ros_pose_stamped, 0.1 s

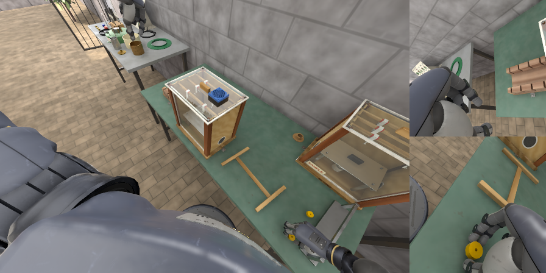R 210 -313 738, 0 1 -100, 52 85 1, 25, tips 15 26 124, 24 64 125, 6 67 125, -10 40 67, -22 39 59. L 549 440 1224, 0 32 -95, -100 0 0, 16, tips 15 -25 124, 16 -68 126, 6 -43 74, -10 -40 66, -21 -39 59. Base. Head 21 56. Camera 116 25 1417, 52 20 -83, 36 -93 0
right_pose: {position: {x: 0.2103, y: -0.3134, z: 0.7376}, orientation: {x: -0.273, y: -0.962, z: -0.006, w: 0.004}}
right_gripper: {position: 0.0253}
right_thumb: {thumb_x: 0.0153, thumb_y: 0.0255, thumb_z: 0.1243}
right_index: {index_x: 0.0235, index_y: 0.0643, index_z: 0.1254}
right_middle: {middle_x: 0.0063, middle_y: 0.0673, middle_z: 0.1249}
right_ring: {ring_x: -0.0099, ring_y: 0.0402, ring_z: 0.0665}
right_little: {little_x: -0.0215, little_y: 0.0391, little_z: 0.0593}
left_pose: {position: {x: 0.5487, y: 0.4396, z: 1.2237}, orientation: {x: -0.697, y: 0.699, z: 0.112, w: 0.114}}
left_gripper: {position: 0.0157}
left_thumb: {thumb_x: 0.0152, thumb_y: -0.0252, thumb_z: 0.1244}
left_index: {index_x: 0.0155, index_y: -0.0683, index_z: 0.1259}
left_middle: {middle_x: 0.0064, middle_y: -0.0433, middle_z: 0.0737}
left_ring: {ring_x: -0.0098, ring_y: -0.0400, ring_z: 0.0662}
left_little: {little_x: -0.0215, little_y: -0.0388, little_z: 0.0595}
base: {forward: 0.0000, left: 0.0000, turn_left: 0.000}
head: {pan: 0.365, tilt: 0.985}

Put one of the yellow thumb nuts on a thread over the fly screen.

right_pose: {position: {x: 0.2103, y: -0.3134, z: 0.7378}, orientation: {x: -0.274, y: -0.962, z: -0.004, w: 0.002}}
right_gripper: {position: 0.0178}
right_thumb: {thumb_x: 0.0153, thumb_y: 0.0295, thumb_z: 0.1243}
right_index: {index_x: 0.0235, index_y: 0.0593, index_z: 0.1254}
right_middle: {middle_x: 0.0063, middle_y: 0.0633, middle_z: 0.1249}
right_ring: {ring_x: -0.0102, ring_y: 0.0402, ring_z: 0.0659}
right_little: {little_x: -0.0211, little_y: 0.0391, little_z: 0.0595}
left_pose: {position: {x: 0.5489, y: 0.4397, z: 1.2236}, orientation: {x: -0.697, y: 0.699, z: 0.112, w: 0.114}}
left_thumb: {thumb_x: 0.0153, thumb_y: -0.0252, thumb_z: 0.1244}
left_index: {index_x: 0.0154, index_y: -0.0680, index_z: 0.1259}
left_middle: {middle_x: 0.0063, middle_y: -0.0434, middle_z: 0.0734}
left_ring: {ring_x: -0.0098, ring_y: -0.0401, ring_z: 0.0657}
left_little: {little_x: -0.0213, little_y: -0.0387, little_z: 0.0595}
head: {pan: 0.363, tilt: 0.984}
